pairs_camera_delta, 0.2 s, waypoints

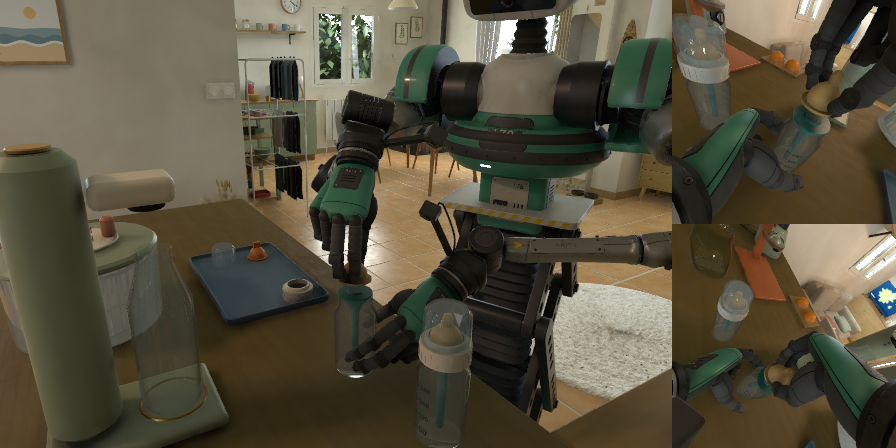R 24 59 639, 0 95 32, -34 30 -89, 25, tips 15 26 124, 24 66 125, 6 66 125, -10 43 56, -22 42 51. L 40 166 677, -76 52 40, 23 -35 91, 79, tips 15 1 124, 24 -93 126, 6 -94 125, -10 -40 66, -21 -39 59. Base. Camera 429, -1 -95 -32

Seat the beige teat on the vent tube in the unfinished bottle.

R: position x=+1 y=+1 z=+1 grip=-15 thumb thumb_x=+1 thumb_y=+10 thumb_z=-2 index index_x=-1 index_y=-5 index_z=-2 middle middle_x=+1 middle_y=-4 middle_z=-2 ring ring_x=+0 ring_y=+0 ring_z=+0 little little_x=+0 little_y=+0 little_z=+0 | L: position x=+0 y=+0 z=+0 grip=-1 thumb thumb_x=+0 thumb_y=+0 thumb_z=+0 index index_x=+0 index_y=+0 index_z=+0 middle middle_x=+0 middle_y=+0 middle_z=+0 ring ring_x=+0 ring_y=+0 ring_z=+0 little little_x=+0 little_y=+0 little_z=+0 | base forward=+0 left=+0 turn_left=+0.0
